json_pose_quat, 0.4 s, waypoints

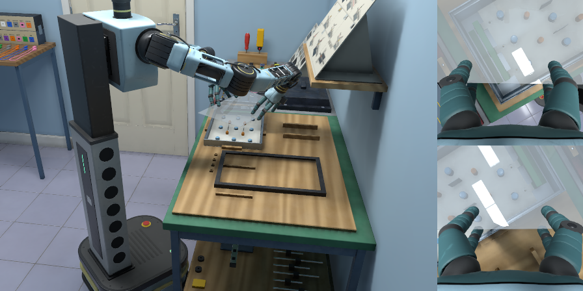R 564 -227 88, -12 48 -87, 97 24 0, 94, tips 19 -55 131, 19 55 131, -19 56 131, -19 -56 131. L 501 -35 87, 13 -48 -87, -97 -25 -1, 112, tips 19 66 131, 19 -66 131, -19 -66 131, -19 66 131. Base. Camera -589 -1371 777, 55 69 -47, 79 -61 2
{"right": {"position": [0.564, -0.227, 0.088], "rotation": [0.202, -0.594, -0.762, -0.158], "gripper": 0.094, "thumb": [0.019, -0.055, 0.131], "index": [0.019, 0.055, 0.131], "middle": [-0.019, 0.056, 0.131], "ring": [-0.019, -0.056, 0.131]}, "left": {"position": [0.501, -0.035, 0.087], "rotation": [0.153, 0.763, -0.593, 0.206], "gripper": 0.112, "thumb": [0.019, 0.066, 0.131], "index": [0.019, -0.066, 0.131], "middle": [-0.019, -0.066, 0.131], "ring": [-0.019, 0.066, 0.131]}, "base": [0.000, 0.000, 0.000]}

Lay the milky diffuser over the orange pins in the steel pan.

{"right": {"position": [0.538, -0.219, 0.088], "rotation": [0.228, -0.469, -0.845, -0.123], "gripper": 0.095, "thumb": [0.019, -0.056, 0.132], "middle": [-0.019, 0.055, 0.131], "ring": [-0.019, -0.055, 0.131]}, "left": {"position": [0.419, -0.059, 0.087], "rotation": [0.124, 0.844, -0.470, 0.227], "thumb": [0.019, 0.066, 0.132], "middle": [-0.019, -0.065, 0.132], "ring": [-0.019, 0.064, 0.132]}, "base": [0.000, 0.000, 0.001]}
